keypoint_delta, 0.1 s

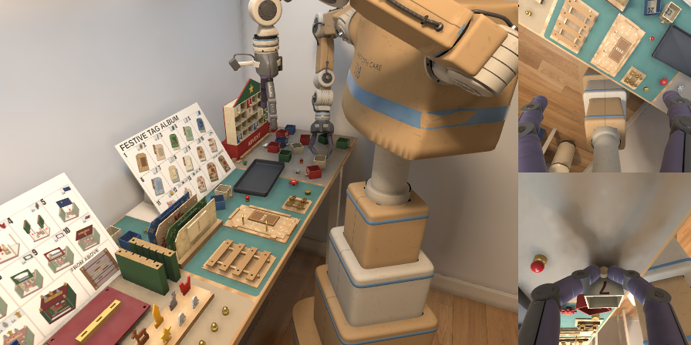R 219 646 1247, -6 90 -42, 96 -7 -28, 6, tips 0 -13 146, 0 10 146. L 9 298 828, 0 100 0, -14 0 99, 126, tips 0 75 146, 0 -74 147. Base. Camera 679, -2 49 87, 100 5 0

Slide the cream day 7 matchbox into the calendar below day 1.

R492460500496499502482499501t500504499i500495498 L500500499499500501499500501 B500500500
